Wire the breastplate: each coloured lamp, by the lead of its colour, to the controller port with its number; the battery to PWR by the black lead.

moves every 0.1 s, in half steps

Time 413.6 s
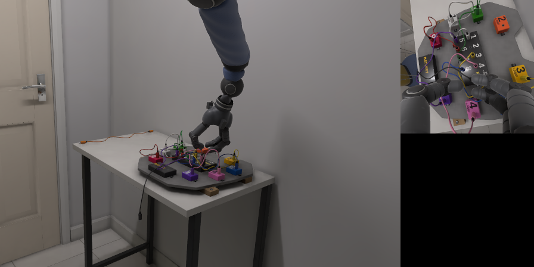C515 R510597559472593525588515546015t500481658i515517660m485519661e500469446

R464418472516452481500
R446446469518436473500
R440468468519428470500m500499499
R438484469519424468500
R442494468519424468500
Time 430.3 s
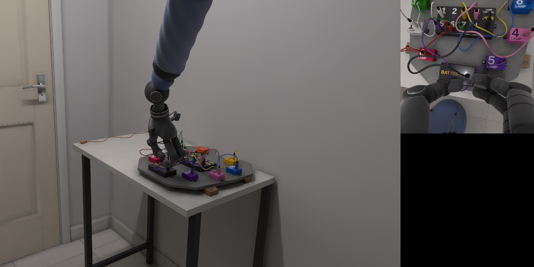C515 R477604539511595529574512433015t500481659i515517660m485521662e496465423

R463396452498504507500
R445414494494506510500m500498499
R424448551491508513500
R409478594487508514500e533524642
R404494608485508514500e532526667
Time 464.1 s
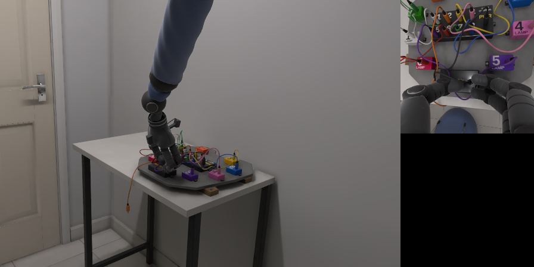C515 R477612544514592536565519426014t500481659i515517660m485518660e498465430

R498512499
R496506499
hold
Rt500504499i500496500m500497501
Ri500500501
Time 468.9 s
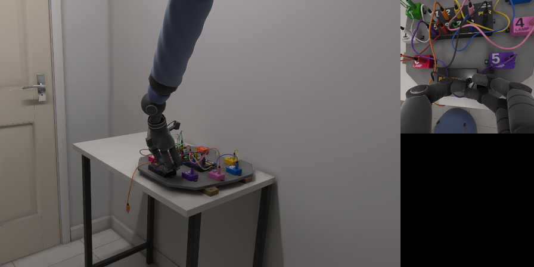C515 R477613543514592536565519427003t500486659i515518660m485504659e498465430

Rt500512493i500490495m500494496
Rt500515490i500487493m500490494
Rt500513492i500487494
Ri500486493
R496498499t500515490i500483492m500491495
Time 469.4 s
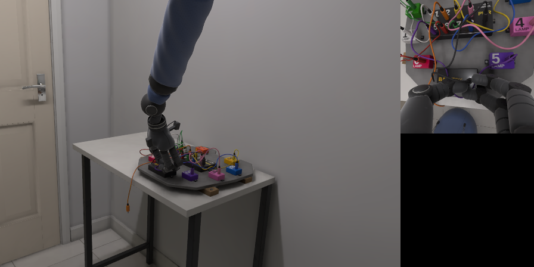C515 R477614543514592536565519427000t500490657i515517660m485501657e498465430

R496500499t500521485i500478488m500486491
R498504499t500522484i500477487m500486490
R497506497m500486490
R497508497i500476487
R495512497
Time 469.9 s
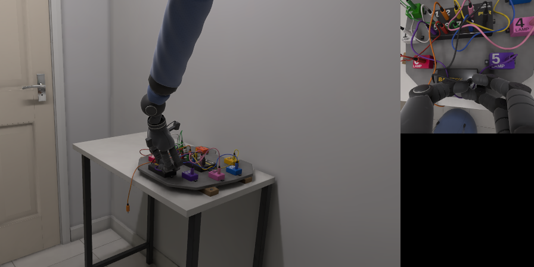C515 R477614543514592537565519427000t500491657i515518660m485499656e498466430

R495512497
hold
hold
R495512497494500502500
R495516497491500504500
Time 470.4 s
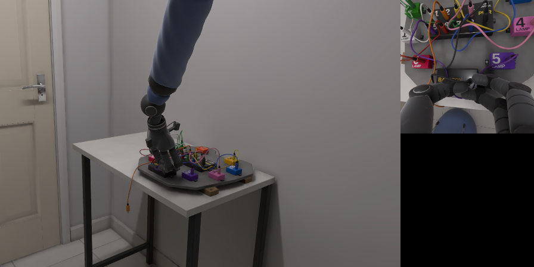C515 R477614544514592536565518426000t500491657i515518660m485499656e498466432

R493516496489500505500
R494518493491502504500
R494520493491500504500
R494520491493500504500
R492520492495500503500
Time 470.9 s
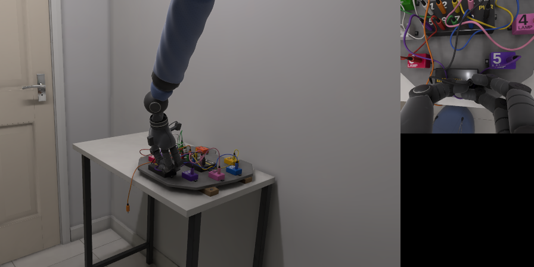C515 R477615544512595528565514425000t500491656i515517660m485498656e499466437

hold
hold
R491522490500500500500
R491526488
R491528488
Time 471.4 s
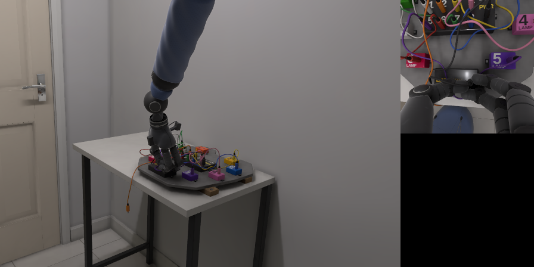C515 R477615544513595527565513425000t500491656i515517660m485498656e499466438

R491532488
hold
hold
R494518493500500500500
R497506497
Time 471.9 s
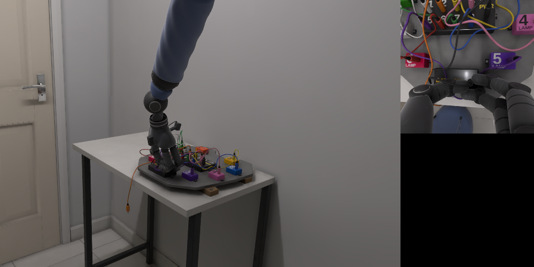C515 R477615544513596526566511425000t500491656i515517660m485498655e499466439

R498498499
R497492497m500487492
R497492497
R497492497t500522484i500476486m500486491
hold
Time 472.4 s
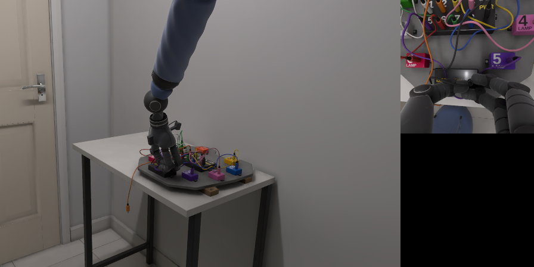C515 R477615544513596526566512425000t500492657i515517661m485499657e499466438

Rt500522483
Ri500475485m500485490
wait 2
Rt500520484i500477486m500488491
Rt500509492i500486492m500500497
Rt500495499i500497497m500514502
Rt500490501i500501498m500518503
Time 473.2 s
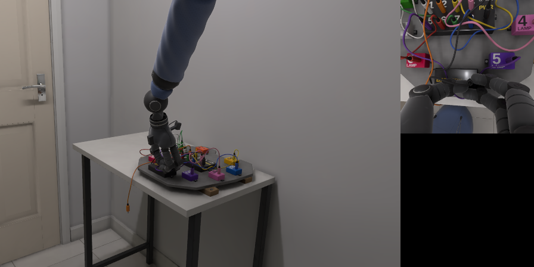C515 R477615544513596527565512425000t500489657i515516661m485504657e499466438

Rt500489501m500519503
Rt500491502m500516504
Rt500497501m500512503
R498498501
Rt500501500
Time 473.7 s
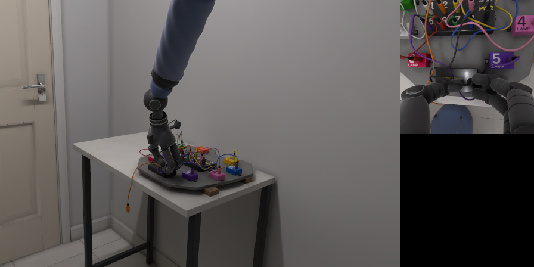C515 R477614544513596526565512425016t500480659i515518660m485520659e499466438

hold
Ri500499499m500504503
Rt500501500m500503503
Rm500502503
R497490497
R494470493m500501503
R488444476i500499500m500499501
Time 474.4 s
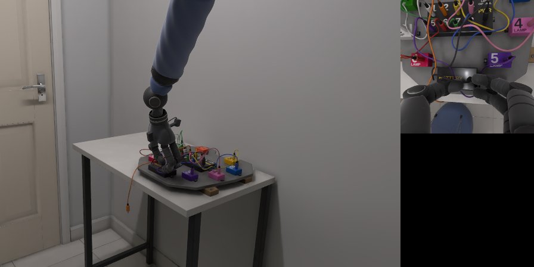C515 R477610543513596527565512425016t500481659i515518659m485522662e499465436

R476420448m500496499
R459406445502502499500m500496498
R443398473502506499500
R419422505502510499500e503486512
R393466524504514499500
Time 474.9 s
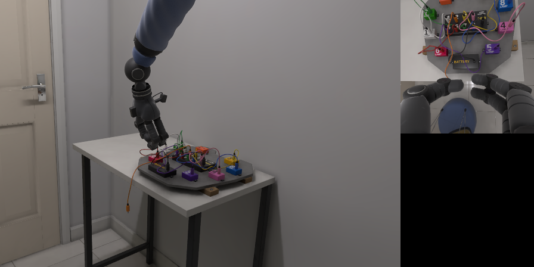C515 R463589536515595528562514423013t500481659i515517660m485518660e496460422

R378514524504516499500
R379552511506518498500
R399580500506518498500e510550601
R423604491508516500500e502558578
R453622494508514500500
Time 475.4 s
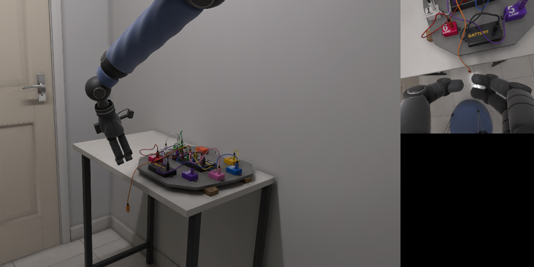C515 R438608538520593531549517415013t500481659i515517660m485518660e500470450

R478630495506512500500
R493632498504510501500e487570530
R499634498504506499500e487568530
R500624500e484566533
R500608500e483560531
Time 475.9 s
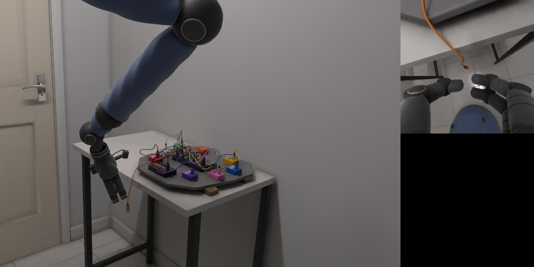C515 R436642538523592531544519412013t500481659i515517660m485518660e496489463

R502582499e486548516
R501558498e488542493
R501530498e492528479
R502510499
hold
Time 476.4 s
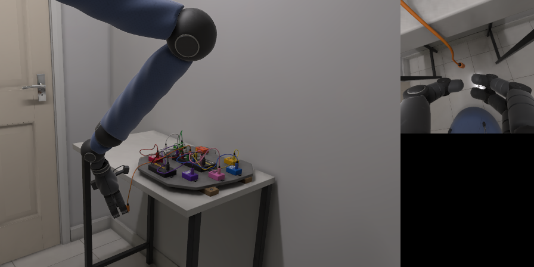C515 R436653538523592532544520412013t500481659i515517660m485518660e494499464

hold
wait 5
R498498499
hold
hold
hold
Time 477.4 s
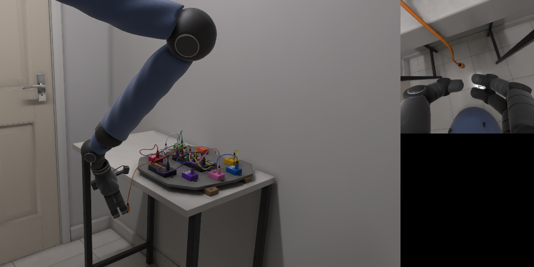C515 R436653538522592532544520412013t500481659i515517660m485518660e494499464

R501504510499500496500
R505512519497500495500
R509516527494500491500
R511514528494500491500
R511510528494500493500
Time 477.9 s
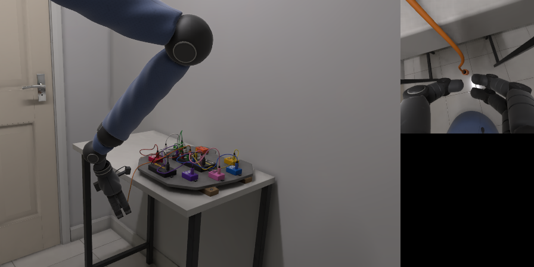C515 R439657544527592529545514412013t500481659i515517660m485518660e492502470

R512508524
R508504516
R506500509
R503498503
R501498502
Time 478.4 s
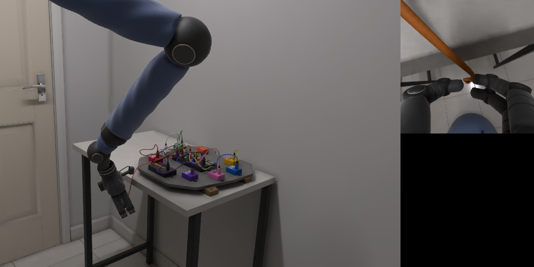C515 R441658547528592528545513412013t500481659i515517660m485518660e491503474

hold
Rt500504500i500496501m500495500
hold
Rt500504500i500495500m500495500
Rt500504500i500494500m500495500
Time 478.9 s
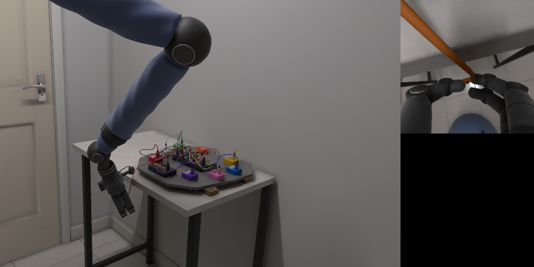C515 R441659547528592528545513412005t500485659i515513661m485513660e491503474

Rt500499500i500499500m500495500
Ri500500499m500495499
Rt500505496i500494496m500497497
Rt500512493i500490494m500494495
Rt500516491i500487493m500491494
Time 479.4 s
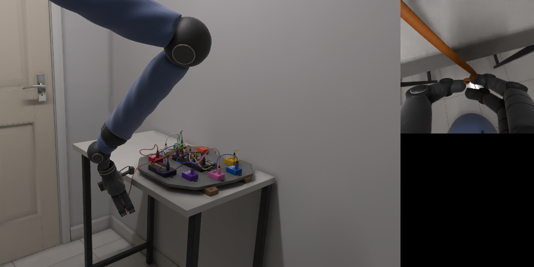C515 R441659547528592528545513412000t500487658i515513661m485505657e491503474

Rt500513492m500494496
Rt500509495i500488494m500498500
Rt500505497i500490496m500503503
hold
Rt500504498i500492497m500502501
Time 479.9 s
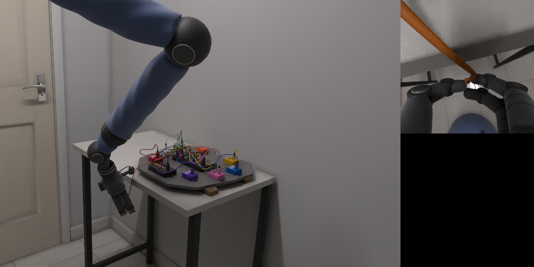C515 R441659547528592528545513412000t500487659i515514661m485504657e491503474

Rt500502499i500497499m500499499
Rt500499500i500501500m500499498
Rt500498500i500503500m500501499
Rt500496499i500504499m500503499
Rt500496499i500505499m500504500
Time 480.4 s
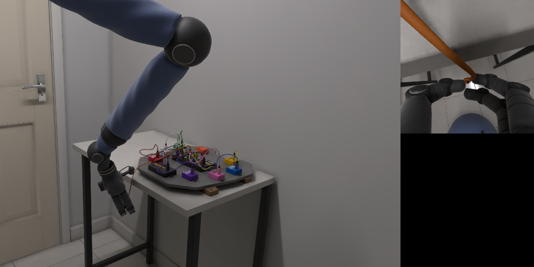C515 R441659547528592528545513412004t500484658i515517661m485505656e491503474

Rt500496500m500510502
Ri500500499m500510503
Rm500509503
Rm500505502
Ri500499500
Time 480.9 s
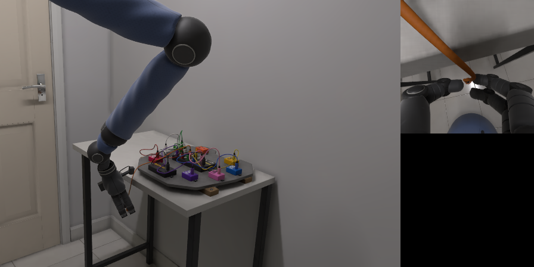C515 R441659547528592528545513412013t500481659i515518660m485516659e491503474

R498496501m500501501
R499496502m500501501
hold
hold
Rt500504500i500496500m500496500
Rt500505500i500495500m500495500
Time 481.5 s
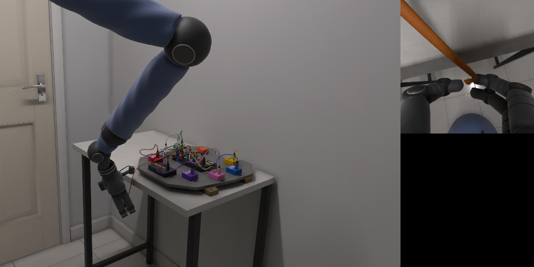C515 R441658547528592528545513412013t500481659i515518660m485517660e491503474

Rt500505500i500495500
Rt500504500i500495500m500495500
Rt500498500i500500499m500495500
Ri500500499m500495500
Rt500502498i500497498m500499499
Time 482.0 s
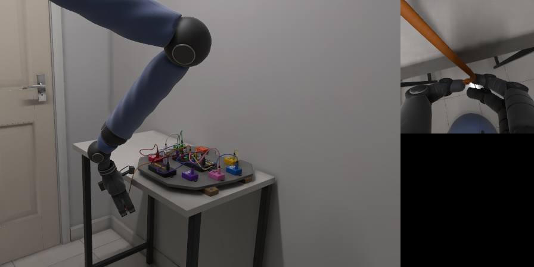C515 R441658547528592528545513412005t500484659i515514660m485509660e491503474

Rt500510495i500492497m500496497
Rt500515492i500488494m500492494
Rt500514492i500486493m500491494
Ri500484492m500493496
Rt500512493
